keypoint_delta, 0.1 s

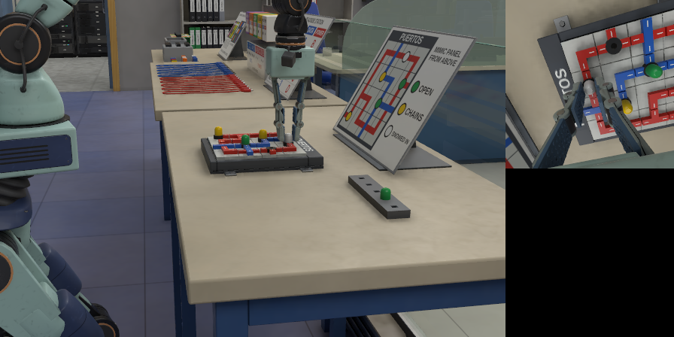R 77 303 1368, -1 100 0, -99 -1 -17, 20. Base. Camera 1217, 0 27 96, 100 0 0

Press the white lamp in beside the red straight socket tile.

R500501500507499501494499499 B500500500
